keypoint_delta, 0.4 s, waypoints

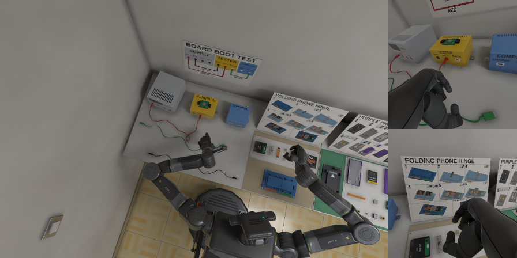R 521 1197 197, -34 87 35, 72 0 69, 9, tips 18 30 106, 18 64 108, 6 43 74, -10 40 66, -21 39 60. L 114 1335 277, 33 93 16, 42 1 -91, 14, tips 18 -26 106, 17 -68 108, 7 -43 74, -10 -40 66, -22 -39 59. Base. Camera 1416, 0 97 26, 100 0 0

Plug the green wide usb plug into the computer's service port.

R500500500497500497503500503t500500500i500500500m500500500r500501500l500500500 L549534484498501482501502493t500500500i500500500m500500500r500500500l500500500 B500500500
